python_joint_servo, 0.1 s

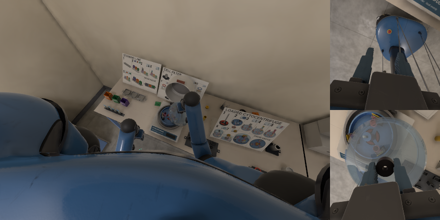R joints -27 8 119 0 -113 2, 451 -27 304, 22 11 -97, 42 -91 0, 34. L joints 3 -31 139 0 -108 1, 236 223 221, 0 0 -100, 6 -100 0, 44. Torso joints 828. Base. Camera 93 13 954, 46 10 -88, 20 -98 0
right.servo_j([-0.475, 0.138, 2.085, -0.008, -1.973, 0.039])
right.gripper.move(0.034)
left.servo_j([0.047, -0.547, 2.428, 0.000, -1.885, 0.013])
left.gripper.move(0.044)
torso.move(0.828)
base.move(0.000, 0.000, 0.000)

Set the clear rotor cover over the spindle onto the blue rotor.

right.servo_j([-0.533, 0.254, 1.946, -0.004, -1.978, 0.021])
right.gripper.move(0.000)
left.servo_j([0.051, -0.547, 2.428, 0.001, -1.885, 0.009])
